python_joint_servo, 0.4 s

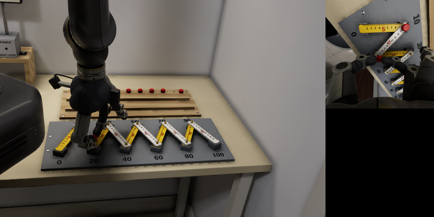R joints 2 33 1 144 20 1 -31, 380 -1 39, 5 1 -100, 98 17 5, 11, tips 0 -20 158, 30 111 167, 0 15 160, -30 115 165. Torso joints 783. Camera -144 -406 520, 79 35 -50, 45 -89 10
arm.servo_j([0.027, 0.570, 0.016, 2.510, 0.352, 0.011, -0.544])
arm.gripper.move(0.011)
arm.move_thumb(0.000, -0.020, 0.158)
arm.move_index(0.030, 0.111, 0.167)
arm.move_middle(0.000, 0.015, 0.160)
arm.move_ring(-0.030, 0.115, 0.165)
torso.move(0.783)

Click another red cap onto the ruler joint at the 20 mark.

arm.servo_j([0.024, 0.586, 0.012, 2.509, 0.353, -0.002, -0.540])
arm.gripper.move(0.000)
arm.move_thumb(0.000, -0.018, 0.157)
arm.move_middle(0.000, 0.012, 0.159)
arm.move_ring(-0.030, 0.117, 0.164)
